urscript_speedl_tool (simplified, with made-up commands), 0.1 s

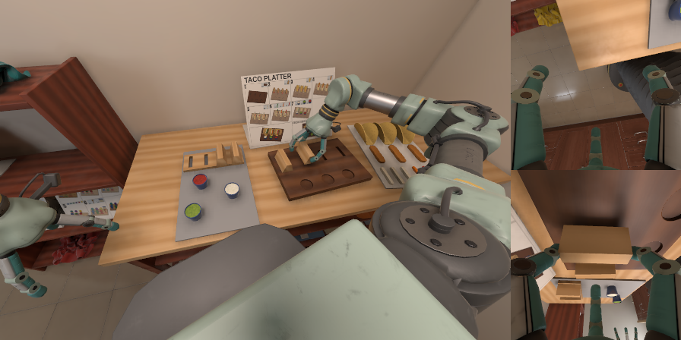R 183 465 487, -36 93 -11, -21 -20 -96, 91, tips 0 -59 147, 47 31 147, -40 23 146. L -400 385 109, 0 100 0, 88 0 48, 142, tips 0 82 147, 71 -41 147, -71 -41 147. Base. Head -29 50. Camera 554, 0 77 64, 100 0 0

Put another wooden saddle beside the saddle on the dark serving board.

right: speedl(in_tool([0.007, 0.003, 0.037, -0.03, -0.03, -0.10]), a=5)
right: rq_move(117)
right: set_thumb([0.000, 0.000, 0.000])
right: set_index([0.015, 0.013, 0.002])
right: set_middle([-0.013, 0.012, 0.010])
left: speedl(in_tool([0.000, 0.000, 0.000, 0.00, 0.00, 0.00]), a=5)
left: rq_move(0)
left: set_thumb([0.000, 0.000, 0.000])
left: set_index([0.000, 0.000, 0.000])
left: set_middle([0.000, 0.000, 0.000])
set_base([0.000, 0.000, 0.00])
set_head([0.00, 0.00])
